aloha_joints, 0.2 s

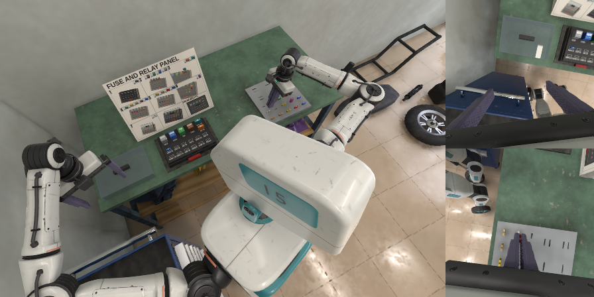R joints 106 94 -103 106 -80 88 -59, 364 -461 921, 7 18 -98, 95 -32 0, 4. L joints 124 47 -100 86 112 -107 41, 468 283 1116, 0 0 -100, 0 -100 0, 128. Torso joints 334. Base. Camera 25 133 1822, 34 -27 -90, -71 -70 -5
[2.164, 0.819, -1.740, 1.504, 1.960, -1.863, 0.709, 1.00, 1.857, 1.636, -1.789, 1.846, -1.403, 1.536, -1.031, 0.03, 0.334, 0.000, 0.000, 0.000]

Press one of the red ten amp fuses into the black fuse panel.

[2.163, 0.820, -1.740, 1.504, 1.960, -1.862, 0.709, 1.00, 1.832, 1.539, -1.771, 1.909, -1.389, 1.496, -0.878, 0.00, 0.334, 0.000, 0.000, 0.000]
